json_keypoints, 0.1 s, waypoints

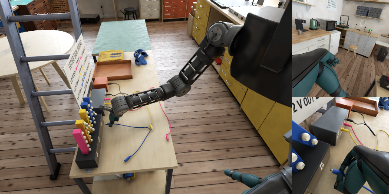R 550 -484 32, 43 3 -90, -52 -81 -28, 1, tips 18 35 106, 19 56 108, 7 45 63, -10 43 56. L 521 132 364, 18 -66 -73, -98 -21 -6, 96, tips 15 12 123, 21 -106 124, 4 -106 125, -13 -107 122. Base. Camera 744 170 812, -42 -62 -66, -81 59 -3
{"right": {"points": [498.7, -488.2, 139.9, 555.7, -475.9, 34.5, 544.9, -492.6, 28.8], "thumb": [18.3, 34.5, 106.0], "index": [18.6, 55.5, 108.1], "middle": [6.5, 45.0, 62.9], "ring": [-9.9, 42.9, 55.6]}, "left": {"points": [499.2, 211.7, 451.4, 464.3, 120.6, 360.7, 577.6, 144.4, 367.2], "thumb": [15.0, 12.0, 123.1], "index": [21.1, -105.6, 124.2], "middle": [4.0, -106.2, 125.3], "ring": [-12.6, -106.9, 121.5]}, "base": [0.0, 0.0, 0.000]}

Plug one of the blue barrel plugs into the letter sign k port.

{"right": {"points": [514.1, -496.0, 140.5, 570.2, -484.5, 34.5, 559.2, -501.4, 28.9], "thumb": [19.1, 43.6, 101.7], "index": [20.6, 44.8, 101.7], "middle": [6.5, 45.1, 62.9], "ring": [-9.9, 42.9, 55.5]}, "left": {"points": [499.1, 212.0, 451.3, 464.0, 120.8, 360.6, 577.4, 144.7, 367.0]}, "base": [0.3, -0.1, 0.001]}
